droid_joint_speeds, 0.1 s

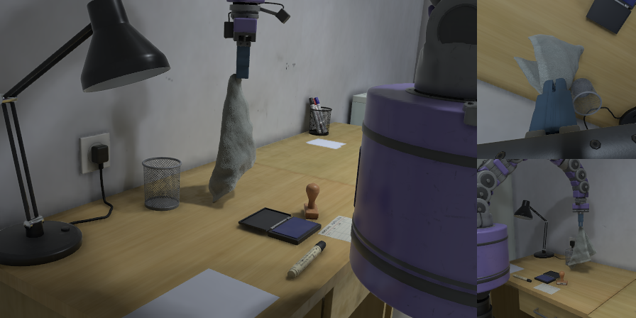R joints 11 16 10 18 -15 20 -56, 572 -215 1060, 0 0 -100, -62 79 0, 2. Torso joints 187. Camera -96 731 1172, 56 -79 -27, -81 -59 4

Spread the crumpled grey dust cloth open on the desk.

[0.11, 0.05, 0.09, -0.20, 0.00, 0.19, 0.00, 1.00, 0.000]
